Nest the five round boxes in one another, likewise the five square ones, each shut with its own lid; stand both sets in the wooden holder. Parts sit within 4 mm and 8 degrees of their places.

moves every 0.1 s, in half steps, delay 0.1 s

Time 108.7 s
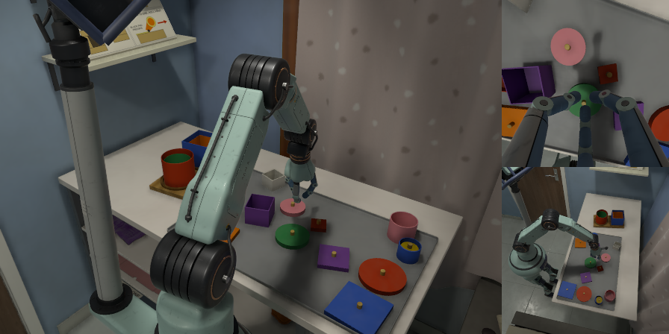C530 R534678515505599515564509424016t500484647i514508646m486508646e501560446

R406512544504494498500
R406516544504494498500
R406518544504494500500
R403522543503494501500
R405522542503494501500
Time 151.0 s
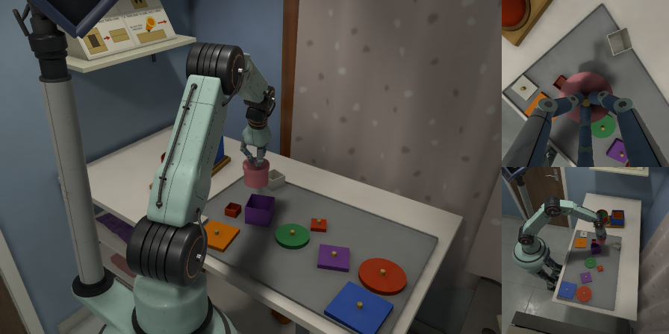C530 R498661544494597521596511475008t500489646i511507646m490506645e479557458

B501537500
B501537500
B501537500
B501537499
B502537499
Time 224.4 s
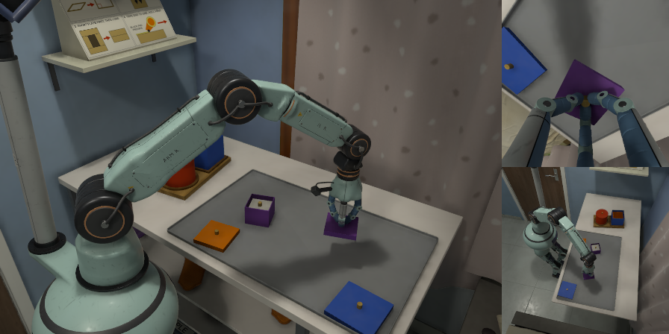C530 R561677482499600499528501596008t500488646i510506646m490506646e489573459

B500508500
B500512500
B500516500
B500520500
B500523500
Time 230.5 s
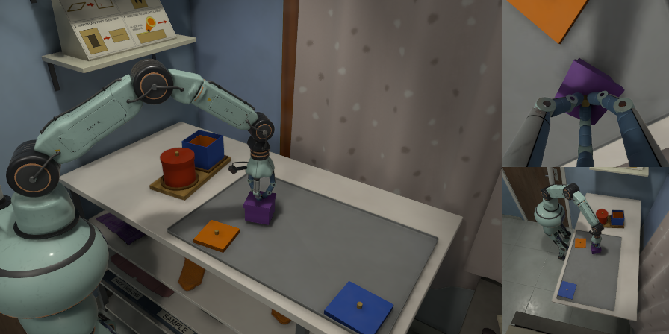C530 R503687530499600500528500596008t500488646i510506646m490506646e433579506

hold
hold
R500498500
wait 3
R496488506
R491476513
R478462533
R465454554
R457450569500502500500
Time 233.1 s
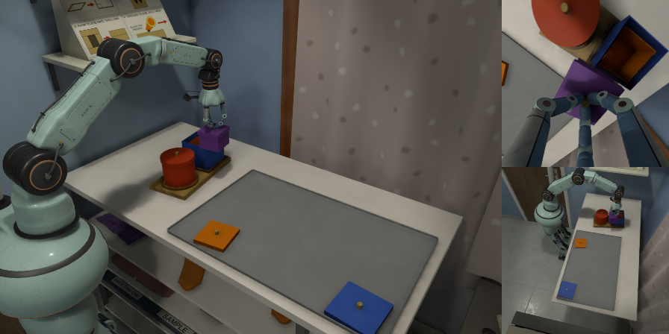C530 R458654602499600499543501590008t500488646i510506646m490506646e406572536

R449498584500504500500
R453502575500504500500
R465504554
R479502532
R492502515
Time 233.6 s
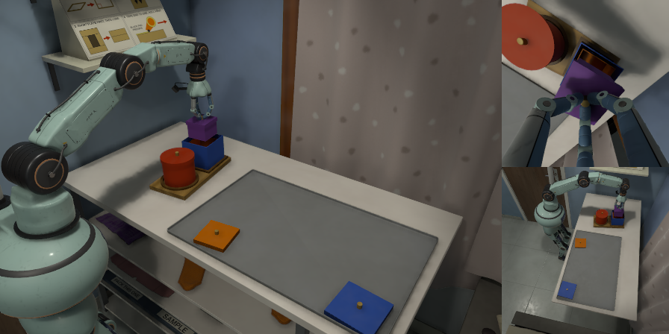C530 R445654623500600499547501588008t500488646i510506646m490506646e401585548

hold
R500500500
hold
hold
R502508499501498502500
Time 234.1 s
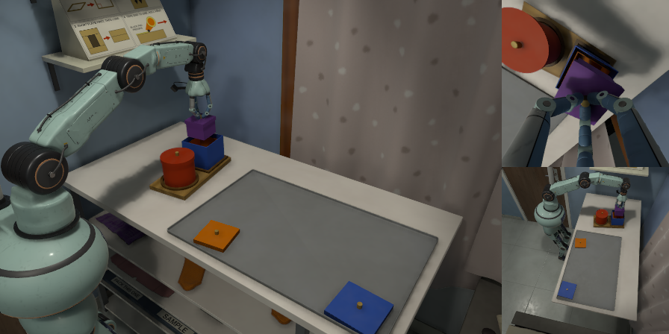C530 R444654625500600499547501588008t500488646i510506646m490506646e401587549

R502518499501496502500
R502530499500496500500
R502536499
R502546499
R500554500
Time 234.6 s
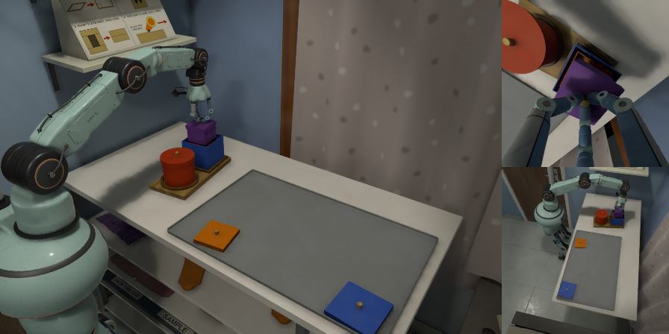C530 R444659624499600500545501589008t500488646i510506646m490506646e401589550

R500560500
R500562500
R500560500
R500556500500500500500
R500542500
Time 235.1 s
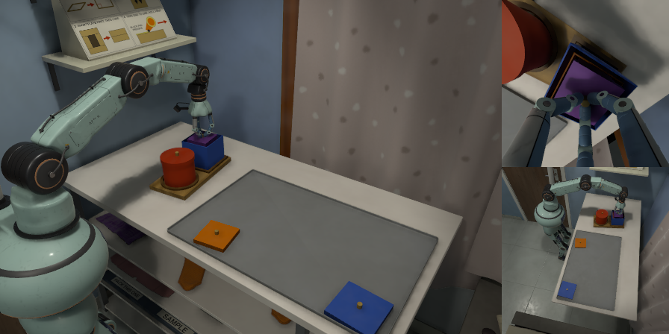C530 R444677624499600499545501589008t500488646i510506646m490506646e402593551

R500528500
R500514500
hold
hold
hold
R500500500500502500500
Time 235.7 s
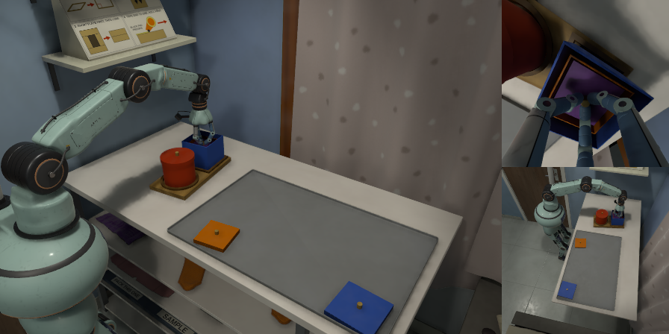C530 R444684624499600499545501589008t500488646i510506646m490506646e403597552

R499502498
R499504498
hold
hold
hold
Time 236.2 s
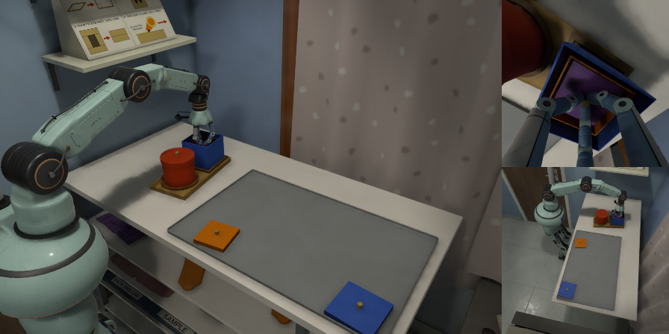C530 R444685624499600499546501589008t500488646i510506646m490506646e403597552

R500500500t500505498i493495496m508496496
Rt500499500i499500500m501500500
Rt500498500i502501500m498501500
Rt500496500i503502500m496502500
R500500500
Ri502501500
Rt500498500i502501500m498501500
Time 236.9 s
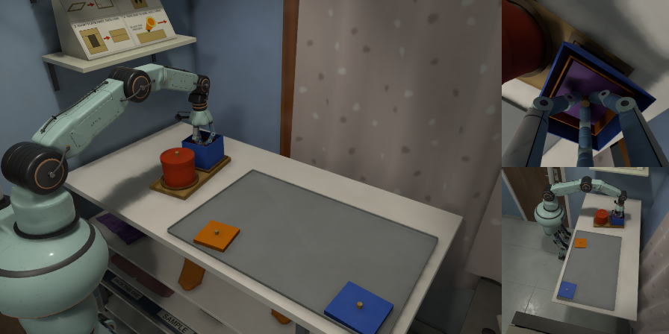C530 R444685624499600499546501589016t500484646i513508646m486508646e403597552

hold
Rt500498500i502501500m499501500
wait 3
R500486500
R500470500
R500456500
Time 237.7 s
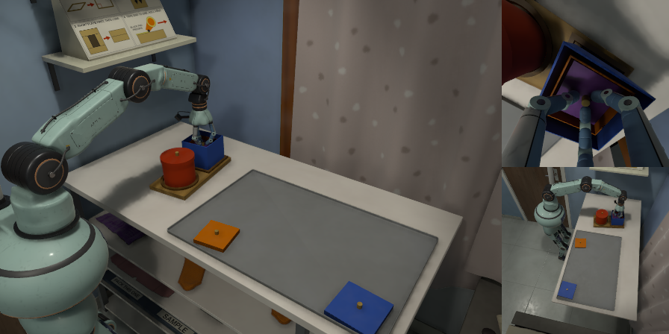C530 R444684624499600499546501589021t500481646i516509646m484509646e403596552

R500448496
R507456477
R515466456m499501500
R523478427
R527486406498502501500
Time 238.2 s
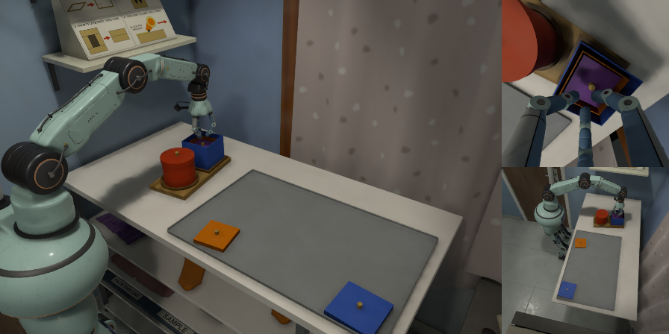C530 R446672619499600500546501589021t500481646i516509646m484509646e403586548

R527494397498504501500t500503499i496498498m504497498
R524502396500506500500t500502500i498499500m502499500
R522512397500508500500t500504499i495497498m505497498
R522518395498508501500t500508497i490495496m509495496
R519524399498508501500t500501500i499500500m501500500
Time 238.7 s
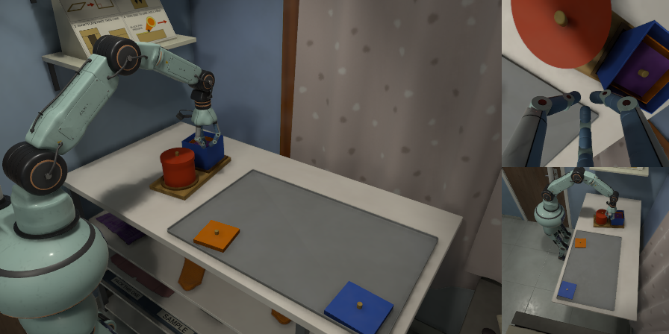C530 R453672592499600500550500587016t500484646i514508645m486508645e404568532

R519528399498508501500t500503499i496498499m504498499
R518530401498508501500t500496502i506503503m495503503
R516532402500508500500
R516536402500508500500t500496502
R515538400500508500500m498501501
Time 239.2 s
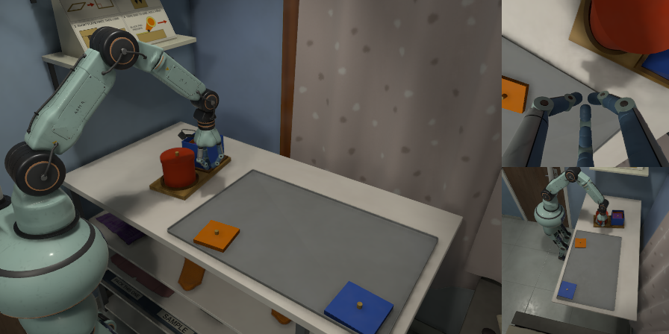C530 R458679564499600500556501583013t500485646i512507645m488507645e408561521

R515538400498508501500
R517536399498508501500
R518536401500508500500
R517534399500506500500
R516530398498506501500
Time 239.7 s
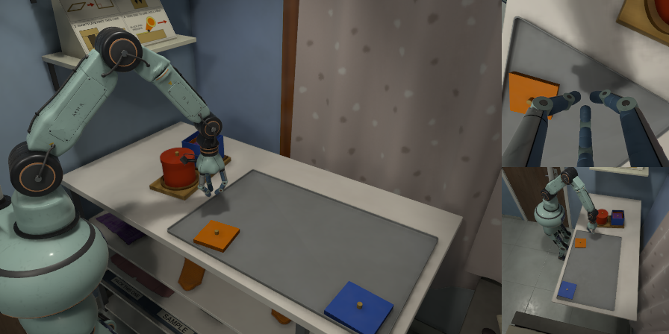C530 R462689537498600501563501578017t500483647i514508646m486508646e414559510

R519526399498506501500
R520520405
R519514414
R515508438
R508504461
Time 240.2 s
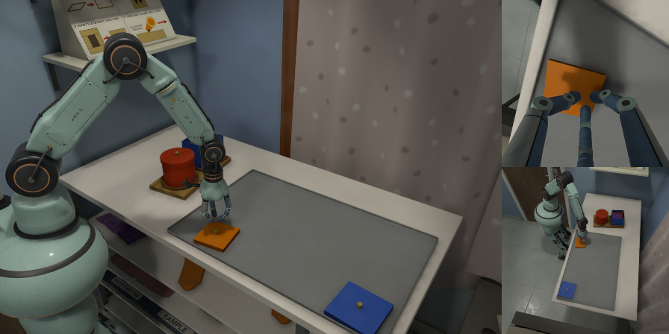C530 R467696510498600501565501576017t500483647i514508646m486508646e421561498

R503502483
hold
hold
R498510501499502498500
R496520500
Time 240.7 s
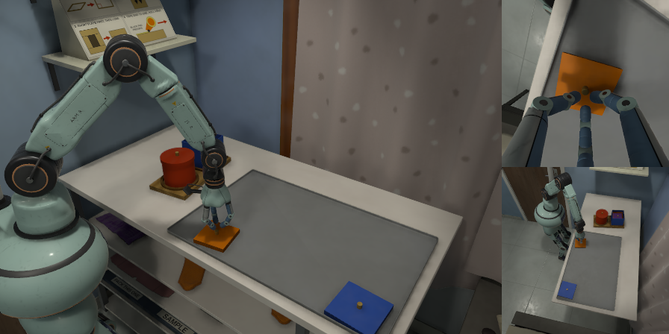C530 R468696505498600500565501576017t500483647i514508646m486508646e422561496

R496526500
R496526502
R498524501
R500520500
hold
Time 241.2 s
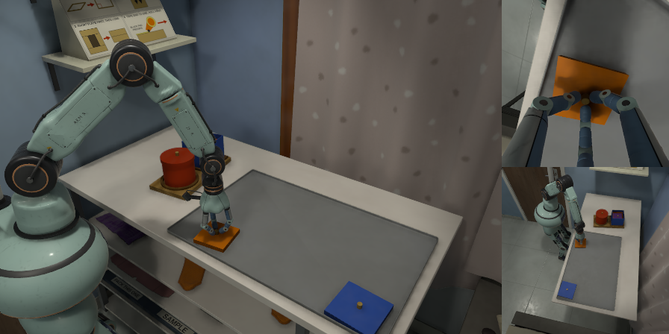C530 R467703505498600500566501575017t500483647i514508646m486508646e425565497

hold
R500504500
hold
Rt500505500i497498500m503498500
hold
Rt500505500i497498500m504498500
Rt500505500i501500500m499500500
Rt500502499i497499499m502498499
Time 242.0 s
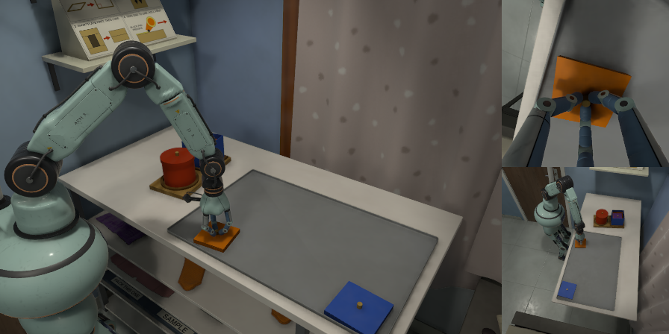C530 R467704505499600500566501575012t500487647i513507647m488507647e426565497

Rt500507496i491495495m509494495
R501504502t500510494i485491491m515491491
Rt500512493i484491490m516491490
Ri485492491m515492491
Rt500511494
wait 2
R501488502
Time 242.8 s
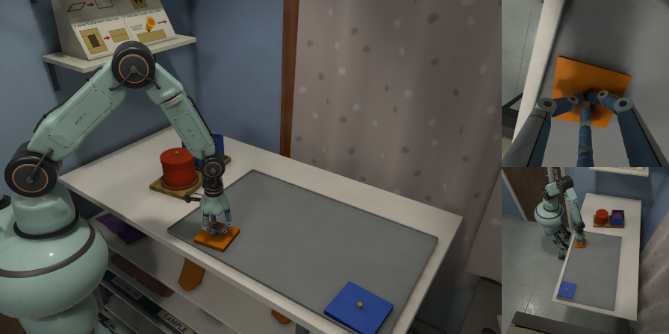C530 R467704505499600500566501575008t500489646i511506646m489506646e426565497

R499472507
R495454527
R490442549
R486438570500502500500
R486438584
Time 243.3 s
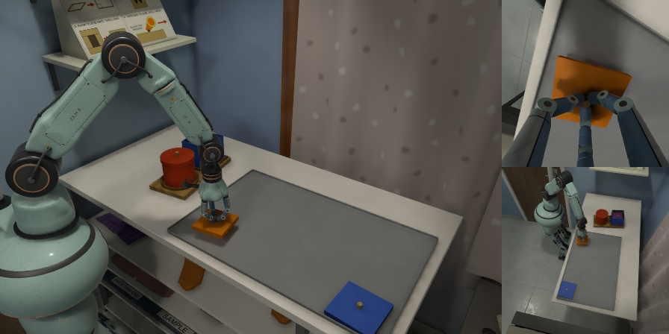C530 R466693513499600500566501575008t500489646i511506646m489506646e420560499

R486444588
R485448591
R483454596
R484458598
R484464598502502499500
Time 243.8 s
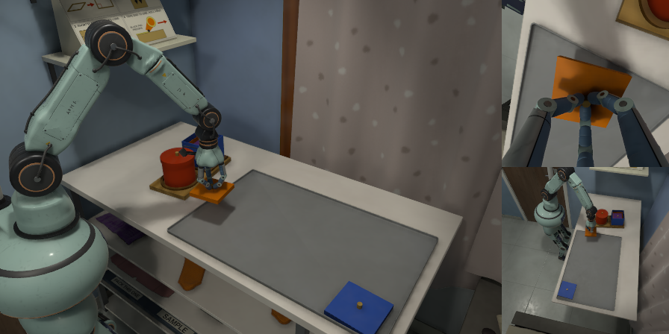C530 R462680535499600500567501574008t500489646i511506646m489506646e409554507

R483468601
R483472601
R482474603
R481480601
R480484604500502500500
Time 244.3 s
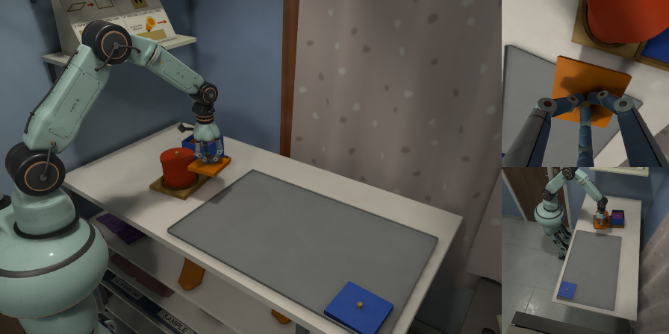C530 R457670566499600500567501574008t500489646i511506646m489506646e404556518

R481486606i485492491m516493491
R480488604
R478492605
R477496606
R477500606503502501500
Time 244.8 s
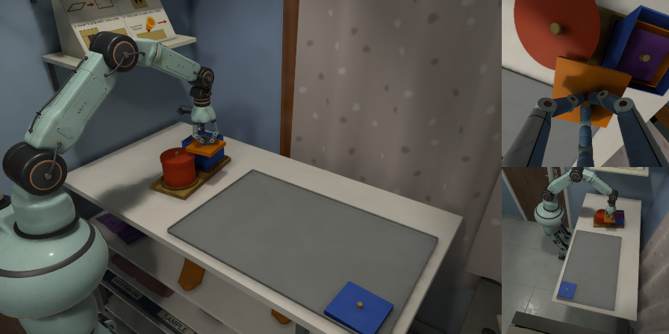C530 R452667592499600499568501573008t500489646i511506646m489506646e403566532

R477502601
R477504597
R478506590
R484506565
R492504539
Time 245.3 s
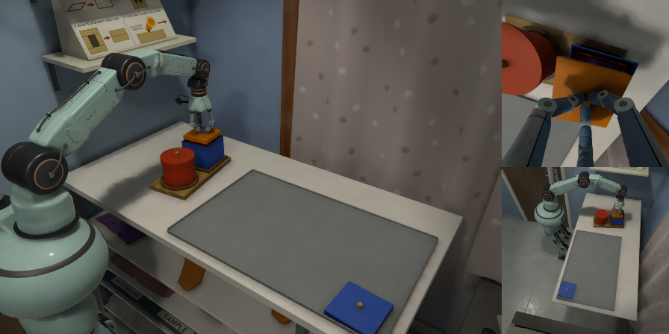C530 R445668621498600499568502573008t500489646i511506646m489506646e402585547

R497502517
hold
hold
hold
R502508499
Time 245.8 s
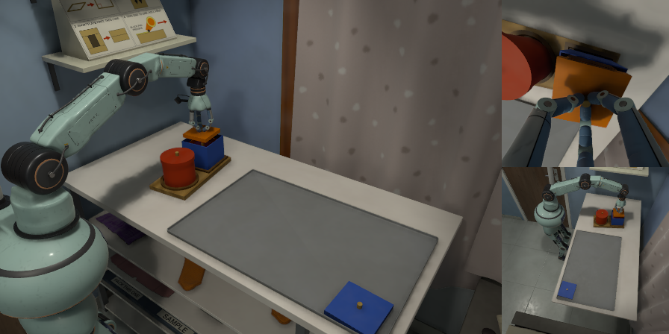C530 R444669624499600500568501573008t500489646i511506646m489506646e402590550

R502518499
R500526500
R500528500
R500528500
R502526499
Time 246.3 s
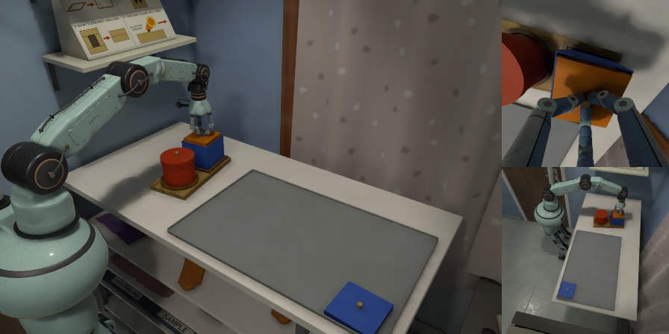C530 R444675624499600500568501573008t500489646i511506646m489506646e402592551

R500524500
R500520500
R500518500
R501522502t500510495i484492491
R501524502
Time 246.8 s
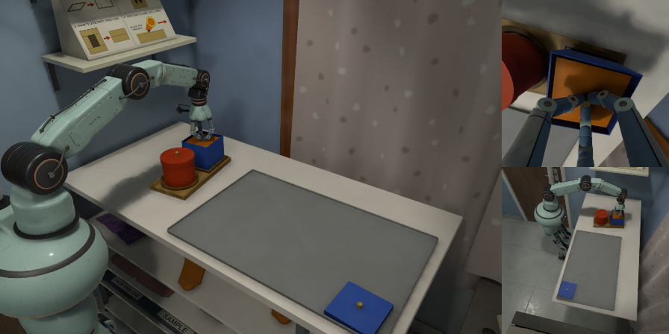C530 R444680624499600500569501573008t500490645i511506646m490507646e403594551

R501522502
R500520500t500511494i485492491m514491491
hold
hold
R500508500
R500498500t500508496i489493494m511493494
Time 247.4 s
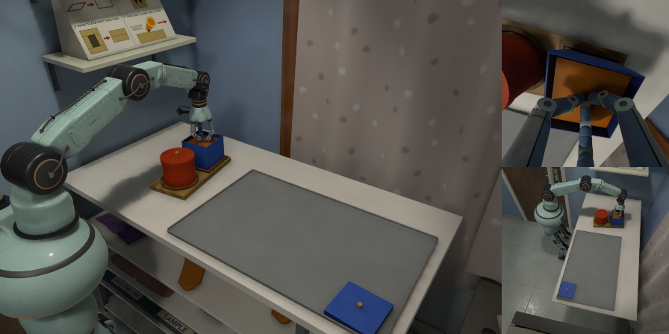C530 R444681624499600500568500573008t500490645i511506645m489506645e403595552

Rt500503499i496498498m504498498
R500498500t500499500i501501500m499501500
Rt500497500i503502500m497502500
Rt500496500m497502500
Ri502501500
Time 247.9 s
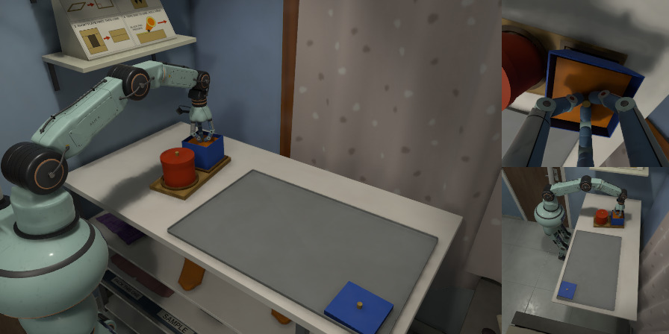C530 R444680624499600500569501573012t500488646i513507646m488508646e403595552

Rt500497500
Rt500497500m499500500
Rt500497501i501501501m498500501
Ri501501501
Rm499501501
Rt500499500m499501500
Ri501500500m499501500
